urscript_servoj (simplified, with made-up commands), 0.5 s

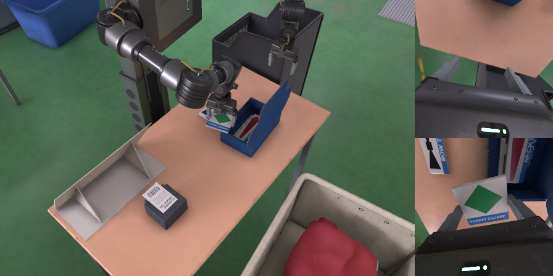R joints 85 11 -112 109 -70 -12 -94, 412 -87 125, 0 0 -100, 98 19 0, 99. L joints 99 38 -121 108 -63 -1 -113, 489 291 183, 0 0 -100, -100 2 0, 101. Torso joints 857. Base. Camera 935 -927 1252, -36 51 -78, 82 57 -1
right: servoj([1.4758, 0.1879, -1.9589, 1.9055, -1.2143, -0.2143, -1.6329])
right: rq_move(25)
left: servoj([1.7234, 0.6599, -2.1188, 1.8775, -1.1020, -0.0199, -1.9805])
left: rq_move(20)
set_torso([0.857])
set_base([0.000, 0.000, 0.0000])

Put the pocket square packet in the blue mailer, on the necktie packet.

right: servoj([1.4674, -0.0755, -1.9226, 1.3642, -1.2137, -0.0380, -1.6875])
right: rq_move(32)
left: servoj([1.7240, 0.6597, -2.1184, 1.8791, -1.1024, -0.0202, -1.9790])
